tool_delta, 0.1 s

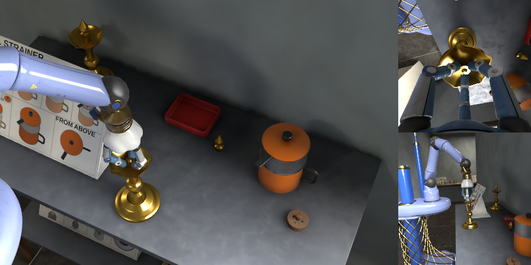R -174 1092 750, 5 100 3, 94 -5 34, 16, tips 0 -17 146, 14 8 147, -14 8 146. Base. Camera 1296, 0 79 61, 100 1 0

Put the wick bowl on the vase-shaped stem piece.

R500499505500500500485t500515492i481489488m518491489
